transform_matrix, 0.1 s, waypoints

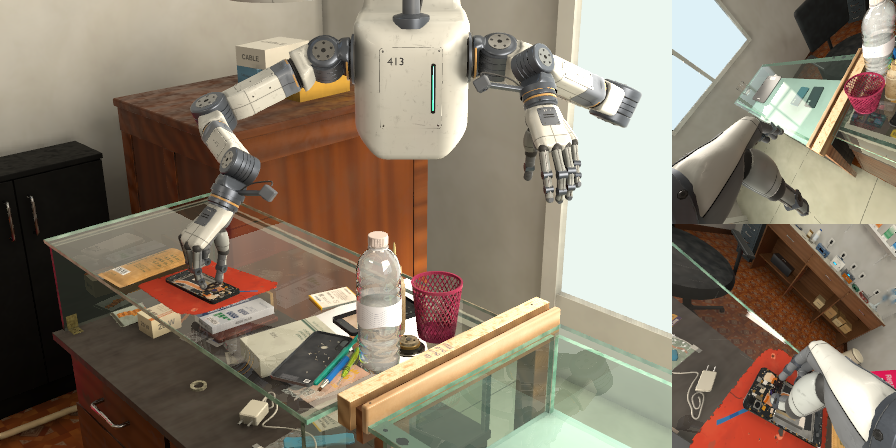R 480 -375 35, 0 0 -100, 77 -64 0, 12, tips 15 26 125, 15 63 126, 6 44 66, -10 42 59, -21 41 54. L 451 232 214, 0 0 -100, -97 -25 0, 96, tips 15 12 123, 21 -106 124, 4 -106 125, -13 -107 122, -28 -104 102. Camera 1953 12 738, -92 -9 -37, -9 100 -3
right matrix: 0.642 0.767 0.002 0.480 0.767 -0.642 0.004 -0.375 0.004 -0.001 -1.000 0.035; gripper: 0.012; thumb: 0.015 0.026 0.125; index: 0.015 0.063 0.126; middle: 0.006 0.044 0.066; ring: -0.010 0.042 0.059; little: -0.021 0.041 0.054
left matrix: 0.253 -0.968 -0.002 0.451 -0.968 -0.253 -0.004 0.232 0.003 0.003 -1.000 0.214; gripper: 0.096; thumb: 0.015 0.012 0.123; index: 0.021 -0.106 0.124; middle: 0.004 -0.106 0.125; ring: -0.013 -0.107 0.122; little: -0.028 -0.104 0.102

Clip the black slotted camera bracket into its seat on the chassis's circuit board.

right gripper: 0.000; thumb: 0.015 0.035 0.123; index: 0.016 0.054 0.124; ring: -0.010 0.041 0.060
left matrix: 0.242 -0.970 0.001 0.452 -0.970 -0.242 -0.005 0.232 0.006 0.000 -1.000 0.213
